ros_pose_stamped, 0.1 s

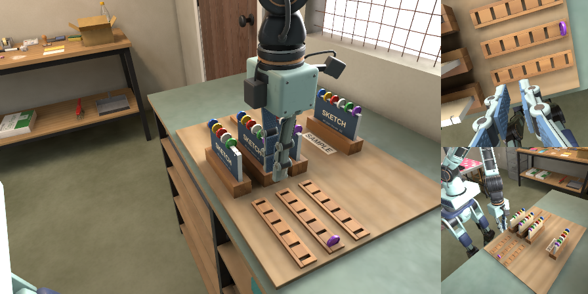R 501 -98 143, 0 0 -100, -20 -98 0, 17. Base. Camera 212 -377 457, 45 70 -56, 81 -58 -7
pose: {position: {x: 0.5014, y: -0.0981, z: 0.1428}, orientation: {x: -0.995, y: 0.099, z: -0.001, w: 0.000}}
gripper: {position: 0.0170}
base: {forward: 0.0000, left: 0.0000, turn_left: 0.000}

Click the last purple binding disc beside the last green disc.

pose: {position: {x: 0.5137, y: -0.1422, z: 0.1228}, orientation: {x: -0.995, y: 0.099, z: -0.003, w: -0.002}}
base: {forward: 0.0000, left: 0.0001, turn_left: 0.000}
